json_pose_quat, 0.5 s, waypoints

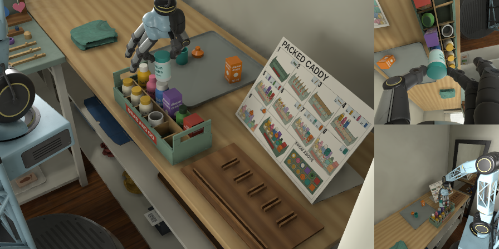R 510 -109 1052, 10 23 -97, -89 45 1, 41, tips 0 -33 175, 30 95 176, 0 31 177, -30 95 176. Base. Camera -223 -967 1778, 52 53 -67, 72 -70 0
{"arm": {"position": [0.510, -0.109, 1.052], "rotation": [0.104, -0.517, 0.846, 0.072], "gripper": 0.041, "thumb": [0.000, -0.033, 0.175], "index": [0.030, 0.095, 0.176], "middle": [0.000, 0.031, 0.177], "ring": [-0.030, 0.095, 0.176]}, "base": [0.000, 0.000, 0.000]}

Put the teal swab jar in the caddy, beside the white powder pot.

{"arm": {"position": [0.503, -0.117, 1.051], "rotation": [0.106, -0.492, 0.861, 0.069], "gripper": 0.026, "thumb": [0.000, -0.009, 0.167], "middle": [0.000, -0.006, 0.163], "ring": [-0.030, 0.094, 0.177]}}
